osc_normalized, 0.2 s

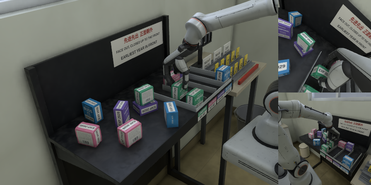R 465 121 81, -18 -3 -98, 98 10 -18, 37, tips 21 37 177, 34 94 178, 9 95 178, -14 57 92, -30 56 83. Base. Camera -262 942 651, 68 -55 -48, -66 -75 -8

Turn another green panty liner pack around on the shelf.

[0.002, 0.001, -0.100, 0.006, 0.014, -0.011, 0.50, 0.000, 0.000, 0.000, 0.000, 0.000, 0.000, 0.000, 0.000, 0.000, 0.000, 0.000, 0.000, 0.000, 0.000, 0.000, 0.000, 0.000, 0.000]
